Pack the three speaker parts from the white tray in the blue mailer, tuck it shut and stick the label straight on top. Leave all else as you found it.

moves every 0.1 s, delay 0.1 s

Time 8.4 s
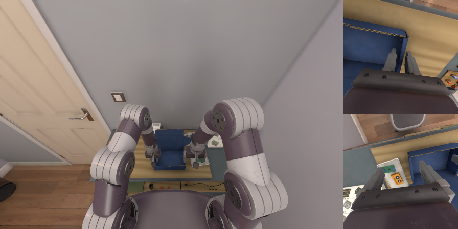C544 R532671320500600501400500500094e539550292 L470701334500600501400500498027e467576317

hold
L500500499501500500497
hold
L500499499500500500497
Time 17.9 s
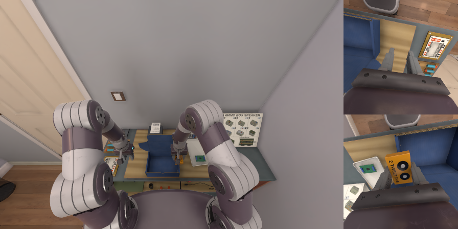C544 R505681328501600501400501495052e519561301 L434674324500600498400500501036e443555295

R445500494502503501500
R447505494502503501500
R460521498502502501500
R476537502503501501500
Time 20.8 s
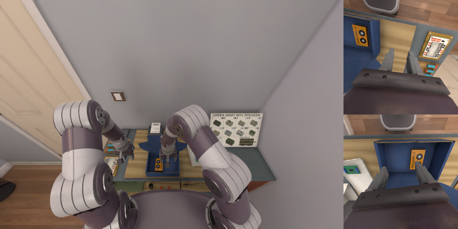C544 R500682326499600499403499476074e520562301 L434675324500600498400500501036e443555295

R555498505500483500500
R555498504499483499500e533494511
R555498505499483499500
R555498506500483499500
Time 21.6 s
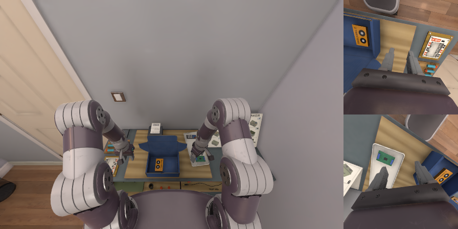C544 R547682333498600497427497431074e550561308 L434676324500600498400500501036e442555296

R530503534501482500500
R519505543502482501500
R510507549503482502500
R503508547503482503500
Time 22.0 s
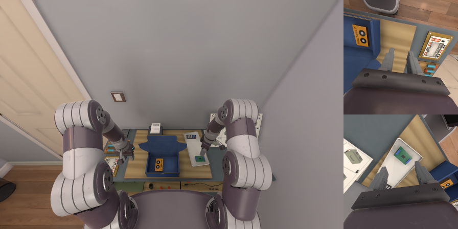C544 R558684349497600498448496414074e556569315 L434676324500600498400500501036e442555296

R500510538503482503500
R498513520504482502500
R496516498503481502500
R494517477502482502500
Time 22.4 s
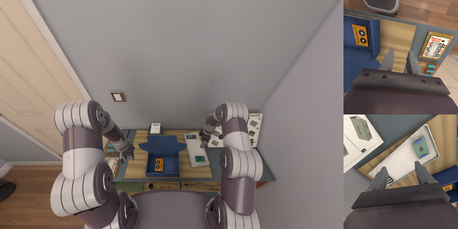C544 R557689361493600500474498404074e557576320 L434676324500600498400500501036e442555296

R493519460502483501500
R493518457502485501500
R493514463501487501500
R496509475500491500500
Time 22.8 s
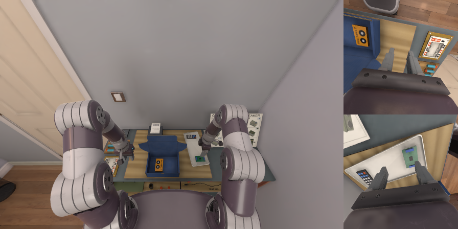C544 R554697346491600500498500400074e556577318 L434676324500600498400500501036e442555296

R499504488
hold
hold
hold
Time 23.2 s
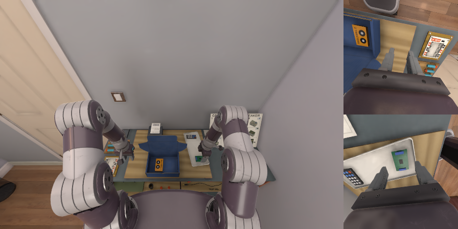C544 R554699341492600500504500400074e556577318 L434676324500600498400500501036e442555296

R500509498500500500497
R500518497
R500519498
R500517499500501500497
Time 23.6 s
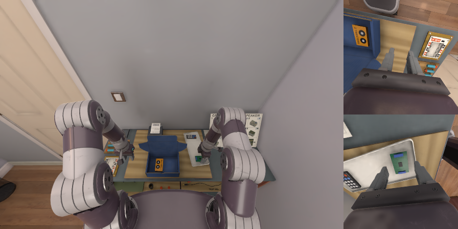C544 R554705341491600499504500400071e557582320 L434676324500600498400500501036e442555296

R500516498
R500514498501500500497
R500509499
R500508500501500500497
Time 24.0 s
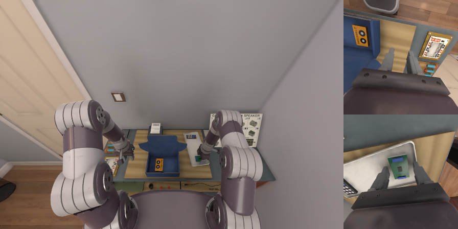C544 R554709341492600499503499400064e557586322 L434676325500600499400500501036e443555297

hold
R500507502502500501497
R501503503
R501502501501500501497
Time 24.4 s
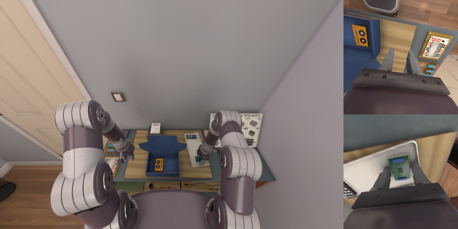C544 R554711341492600499503500400058e557587322 L434676325500600498400500501036e442555297

hold
R501502500500500500497
hold
R500501500500500500497
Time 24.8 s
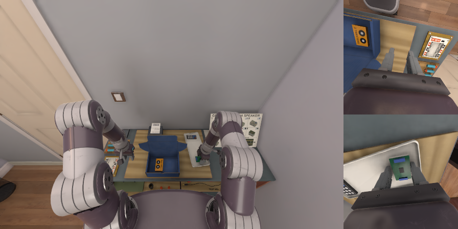C544 R554711341492600500503500400051e557587321 L434676325500600498400500501036e442555297

hold
R500501499499500500497
hold
R500501498500500501497
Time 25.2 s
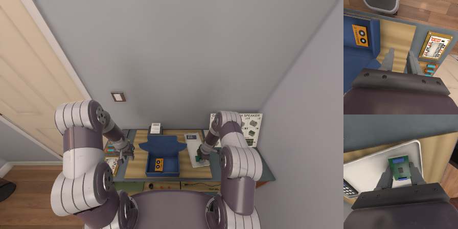C544 R554711341492600500503500400045e557587322 L434676324500600498400500501036e442555296

hold
hold
R500501498499500500500
hold
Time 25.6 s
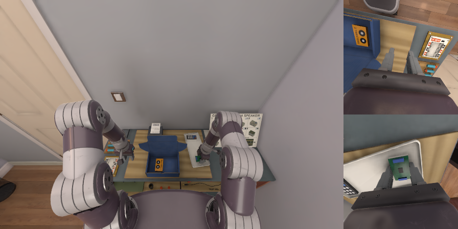C544 R554711341492600500503501400045e557587321 L434676324500600498400500501036e442555296

hold
R500486499
R500471502499501500500
R499465515500507500500
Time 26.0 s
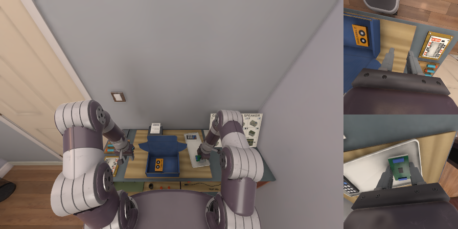C544 R554705342492600500503500400045e556582320 L434676324500600498400500501036e442555296

R497467528500512500500
R496471539499516500500
R496477543499518499500
R496481536499519499500
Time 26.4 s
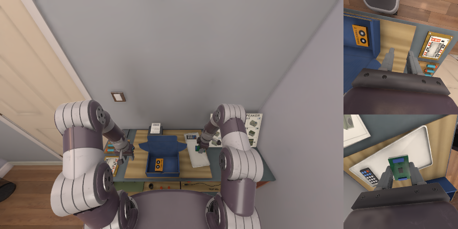C544 R552693357492600501480499402045e554577320 L434676324500600498400500501036e442555296

R496482524499519499500
R497483505499519499500
R498486486499518498500
R499489469499518497500
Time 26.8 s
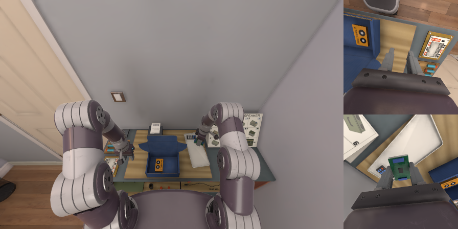C544 R551686360495600501453498412045e552573318 L434676324500600498400500501036e442555296

R499491457498519497500
R497492453497519498500
R493493454497518498500
R485495460497518498500
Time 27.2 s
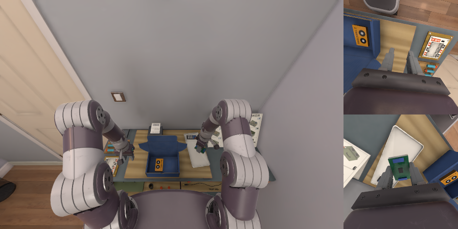C544 R549683342498600499430498429045e550564311 L434676324500600498400500501036e442555296

R477496468498519498500
R466497477500519499500
R458498484501518500500
R453499488501519500500
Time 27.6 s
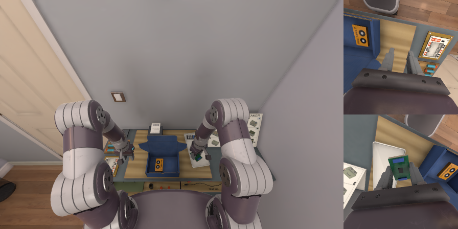C544 R536682331500600499413500451045e540560306 L434676324500600498400500501036e442555296

R450499491501519500500
R449499493501519501500
R449500493502518501500
R449501493502518501500
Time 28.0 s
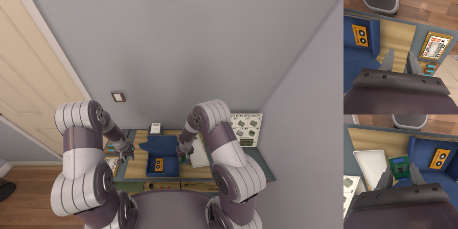C544 R514682328500600502402501478045e526561302 L434676324500600498400500501036e442555296

R451504493502518501500
R463520497503514501500
R477538502503508501500e472532516 Le500500499
R489547505503504501500
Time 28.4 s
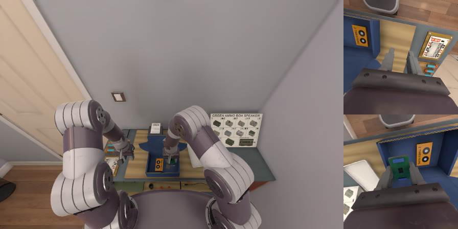C544 R498691328501600505400501499045e513569303 L434676325500600499400500501036e443556296

R497546505503501501500
R501536503
R501524501502499501500
R501517499
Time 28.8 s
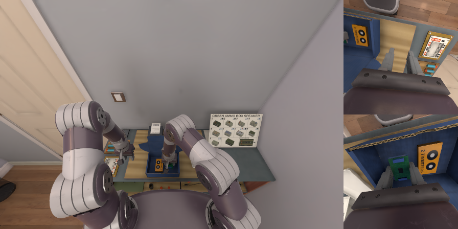C544 R497707329501600508400501500045e509583308 L434676324500600498400500501036e443556296

R500513499501500501500
R501508500
R501502500
hold
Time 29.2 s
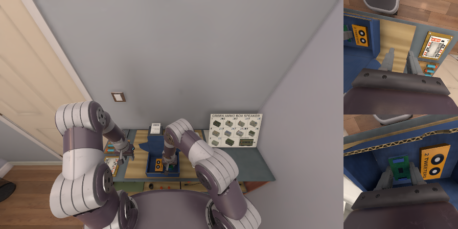C544 R497711329500600508400500500045e509587308 L434676324500600498400500501036e443556296

hold
R501499499500500500512
hold
R501500499
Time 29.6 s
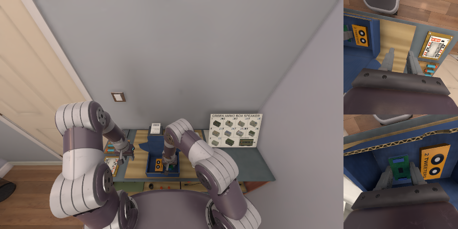C544 R497711329500600509400500500057e509587308 L434676324500600498400500501036e443556296

hold
R501497498
R501484495499500500500
R500469492497500500500
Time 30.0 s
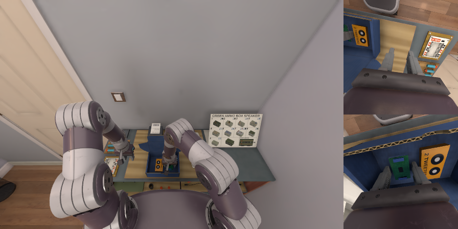C544 R497708328500600508400500500057e509584308 L434676324500600498400500501036e443556296

R500457490496500500500
R503451488495500500509
R514455491495495500500
R526465496496490500500
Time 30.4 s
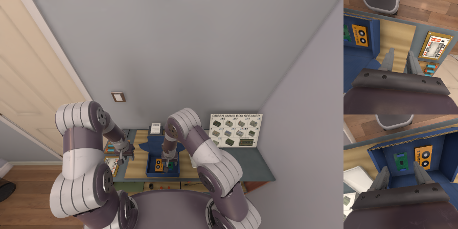C544 R499689325500600502400500497066e514567303 L434676324500600498400500501036e443556296

R536479502497485500500
R543491506498482500500
R545497507498481500500
R545497508499482500500
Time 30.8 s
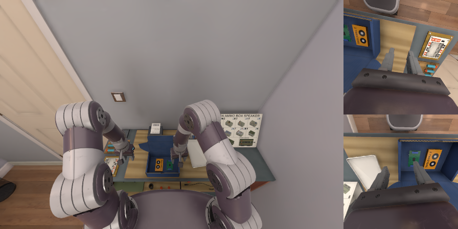C544 R516684327499600499404499473066e526561305 L434676324500600498400500501036e442556296

R546497507499482500500
R546497507499481500500
R543498509500481500500
R540499513500481499500
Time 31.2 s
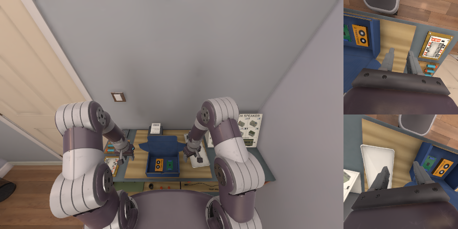C544 R535683331499600497415497447066e540561308 L434676324500600498400500501036e442556296

R534500518500481499500
R526502524501481500500
R517504531502481500500
R510506537503482499500
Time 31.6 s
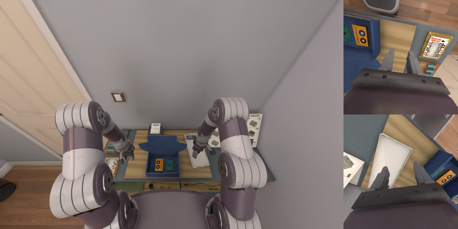C544 R546684342499600498434498425066e547564312 L434676324500600498400500501036e442556296

R504508541503482499500
R501509543503481500500
R499510543503481500500
R498512543503481500500
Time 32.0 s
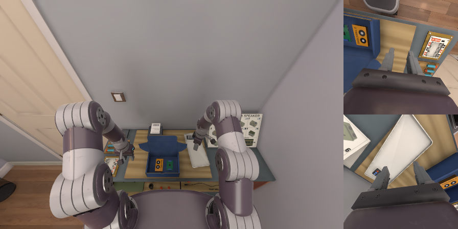C544 R546688360500600501457501410066e548573320 L434676324500600498400500501036e442556296

R497514542502481500500
R496516541502482500500
R495517542502482501500
R495516541502481501500
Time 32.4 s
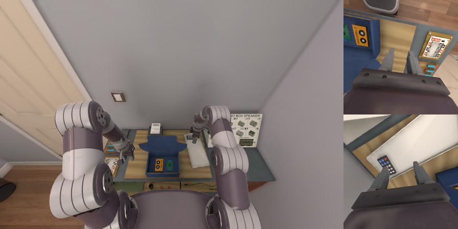C544 R545695378499600502483502401066e547589328 L434676324500600498400500501036e442556296

R495514534502484500500
R496511526502488500500
R498505514501493500500
R500501504
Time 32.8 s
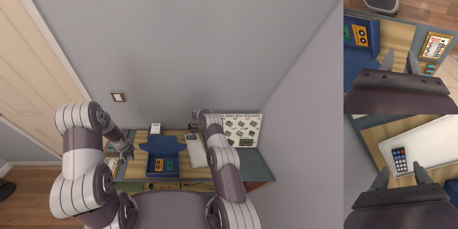C544 R543699390498600502502502400066e546602331 L434676324500600498400500501036e442556295

hold
R500499499501500500500
hold
hold
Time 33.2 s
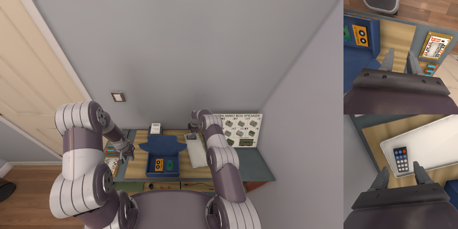C544 R543699390498600503502503400066e546602332 L434676324500600498400500501036e442556296

R501509498500500500497
R501518496
R501520496500501500497
R501518497
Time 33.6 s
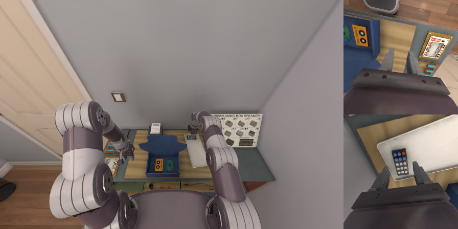C544 R543706389498600503501503400060e546607332 L434676324500600498400500501036e442556296

R501517498501500500497
R500514499
R500508499500500500497
R500503498500500500500
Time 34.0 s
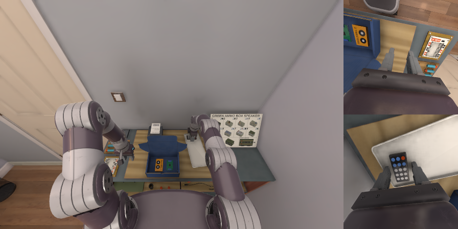C544 R543711389499600503501503400054e546612333 L434676324500600498400500501036e442556296

R500503499500500500497
hold
R500503499501500501497
hold
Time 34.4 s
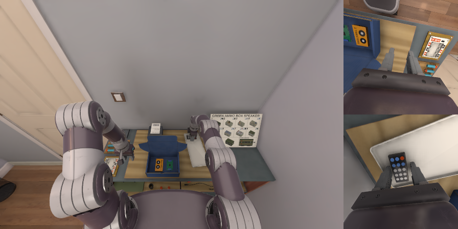C544 R543711389499600503501503400048e546612333 L434676324500600498400500501036e442556296

R500503499501500500497
hold
R500503500501500501497
hold
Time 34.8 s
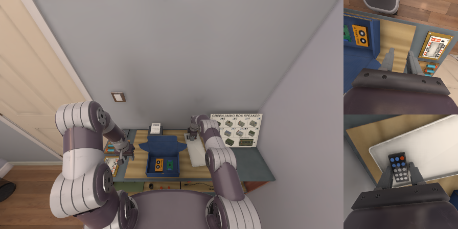C544 R543711389499600503501503400043e546612333 L434676324500600498400500501036e442556296

R500503500501500500497
hold
R500503500501500501497
hold
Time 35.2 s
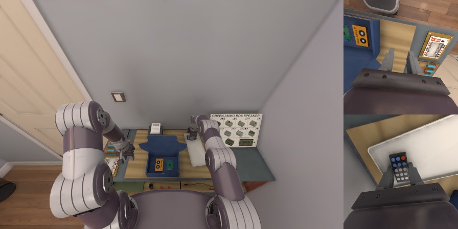C544 R543711389499600503501503400039e546612333 L434676325500600498400500501036e442556296

R500503500501499501497
hold
hold
hold
R500488499
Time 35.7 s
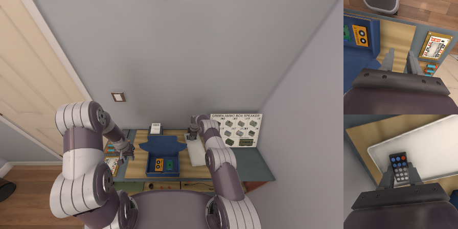C544 R543711389499600503502503400039e546612333 L434676325500600498400500501036e442556296

R501473497501502500500
R504465485501506500500
R507465470500511501500
R510468460500515501500
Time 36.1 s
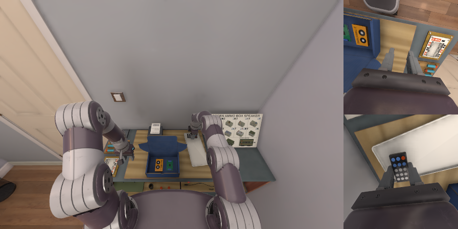C544 R544701384499600504495504400039e547594329 L434676324500600498400500501036e442556295

R512474454499517500500
R512478450498518500500
R510480449498519500500
R507482448497519500500
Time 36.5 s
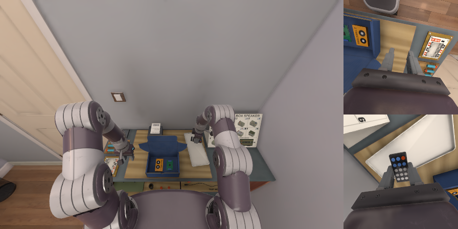C544 R549690365499600504470504405039e550575320 L434676324500600498400500501036e442556296

R504484448496518500500
R499487450496518499500
R493490453496519499500
R483492460496519500500
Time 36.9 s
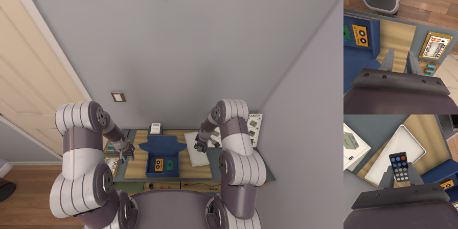C544 R550684344500600501445501416039e549564311 L434676324500600498400500501036e442556296

R473494468497519500500
R462496479499519500500
R454498487500518500500
R449499491500518500500
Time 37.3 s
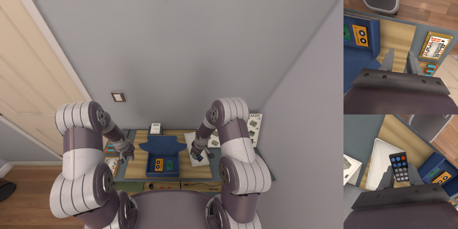C544 R536682332500600499424499435039e539561307 L434676324500600498400500501036e442556296

R447499493501519500500
R446499494501519501500
R446500494501518501500
R446500494501518501500
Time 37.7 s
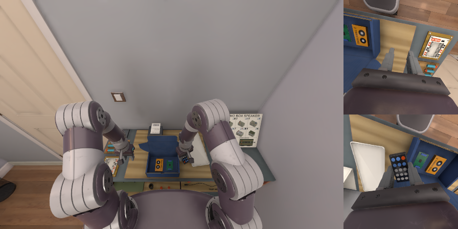C544 R513682329500600500409500459039e524562303 L434676324500600498400500501036e443556296

R446499494502519501500
R446499494502519501500
R448502494501518501500
R455514497501515501500
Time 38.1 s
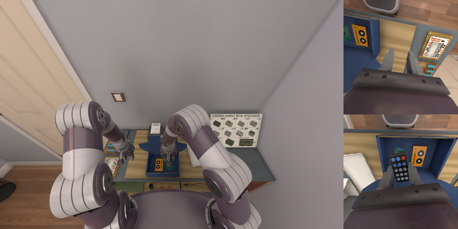C544 R490682327501600503401501486039e510565299 L434676324500600498400500501036e443556296

R465527501500512501500
R481537505499507501500
R494540506
R500533504
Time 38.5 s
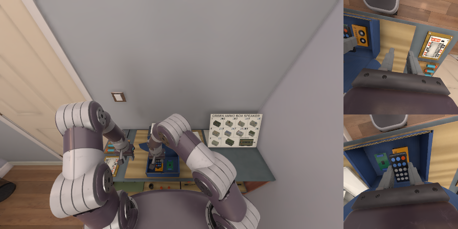C544 R478695328501600502400501500039e501579303 L434676324500600498400500501036e443556296

R501522502
R501516500
R501514499
R501508499
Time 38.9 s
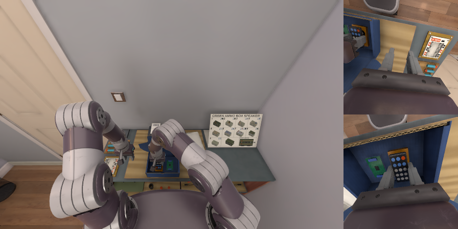C544 R478705329501600502400501500039e499587305 L434676324500600498400500501036e443556296

hold
hold
hold
hold
R501499499500500500512
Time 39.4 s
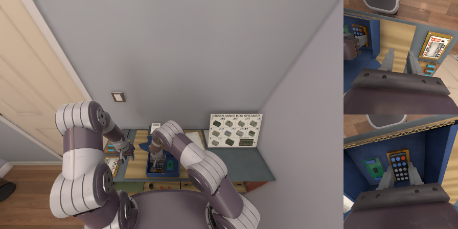C544 R478706329500600502400500500039e499587305 L434676324500600498400500501036e443556296

hold
hold
hold
R501498499
R501491497
